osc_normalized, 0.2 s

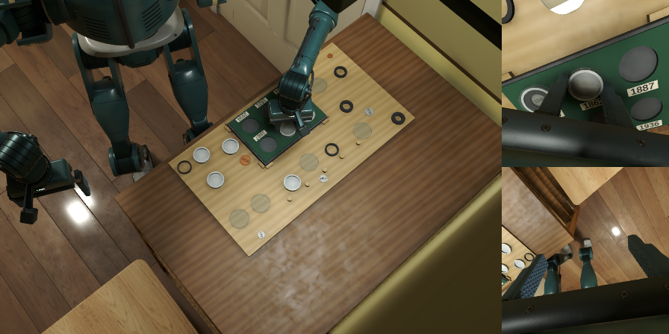R 509 -219 1095, 0 0 -100, 0 -100 0, 110. L 360 349 839, 1 0 -100, -17 -99 0, 45. Base. Camera 981 52 2141, -38 12 -92, 27 96 1

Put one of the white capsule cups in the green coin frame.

[0.000, 0.000, 0.000, 0.000, 0.000, 0.000, -1.00, 0.002, -0.001, -0.001, 0.000, 0.000, 0.000, -0.09, 0.000, 0.000, 0.000]
